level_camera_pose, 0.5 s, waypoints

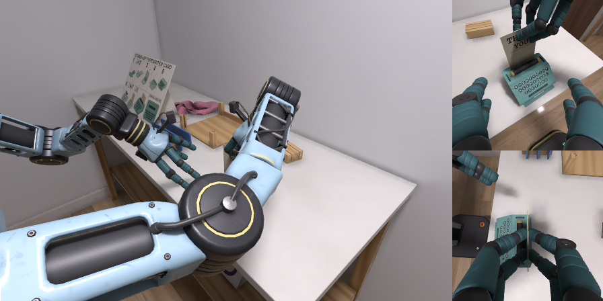R 24 367 574, -33 86 40, 72 -4 69, 0, tips 19 -5 131, 19 6 130, -19 5 131, -19 -6 131. L -101 373 549, 72 69 12, 17 0 -99, 112, tips 19 66 131, 19 -67 131, -19 -66 131, -19 66 131. Base. Camera 528, -1 52 86, 100 2 0
R506592394467586540572496569000t500500500i500500500m500500500r500500500 L475593387572569512517500401112t500500500i500500500m500500500r500500500 B500500500

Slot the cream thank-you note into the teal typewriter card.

R506604394466585540573497568000t500514493i500475483m500473482r500524485 L475593387572569512517500401111
